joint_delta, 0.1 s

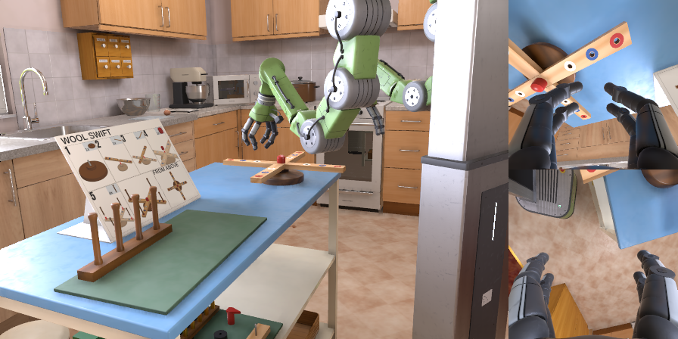R joints 11 -25 83 61 108 163 82, 454 -264 979, 1 3 -100, 97 23 2, 126, tips 18 -74 147, 18 74 147, -18 74 147, -18 -74 147. L joints -6 6 23 102 120 145 37, 549 157 967, 33 0 -94, 0 100 0, 31, tips 18 23 147, 18 -24 147, -18 -31 146, -18 30 147. Torso joints 743. Base. Camera -626 1009 1209, 80 -56 -22, -58 -81 -3

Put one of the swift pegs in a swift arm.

R499500499501500499501500 L566441503572514484512499t500500500i500500500m500505500r500495500 B500500500
